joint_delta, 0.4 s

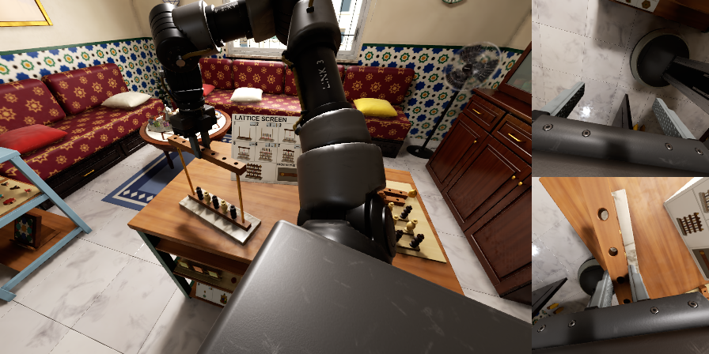R joints -32 139 33 105 -68 36 -36, 482 -410 1069, 0 0 -100, -8 -100 0, 25. L joints 140 8 -122 129 -42 25 130, 376 87 1009, 0 0 -100, -97 -22 0, 110. Torso joints 667. Base. Head -62 40. Camera 90 -75 1373, 36 -68 -64, -88 -47 0

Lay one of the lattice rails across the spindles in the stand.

R484492499512514479512476 L500500500499500501499500 B500500500 E500500
